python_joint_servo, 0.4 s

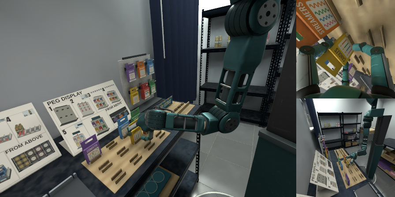R joints -79 3 106 -66 -94 -73, 320 339 57, 53 31 -79, -78 55 -31, 65, tips 0 -46 152, 25 15 149, -40 23 152. Torso joints 693. Base. Camera -236 462 462, 88 -31 -37, -37 -92 -11
arm.servo_j([-1.372, 0.055, 1.847, -1.156, -1.638, -1.283])
arm.gripper.move(0.065)
arm.move_thumb(0.000, -0.046, 0.152)
arm.move_index(0.025, 0.015, 0.149)
arm.move_middle(-0.040, 0.023, 0.152)
torso.move(0.693)
base.move(0.000, 0.000, 0.000)

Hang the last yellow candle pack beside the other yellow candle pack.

arm.servo_j([-1.373, 0.071, 1.928, -1.161, -1.677, -1.370])
arm.gripper.move(0.049)
arm.move_thumb(0.000, -0.032, 0.150)
arm.move_index(0.023, 0.013, 0.149)
arm.move_middle(-0.025, 0.014, 0.149)
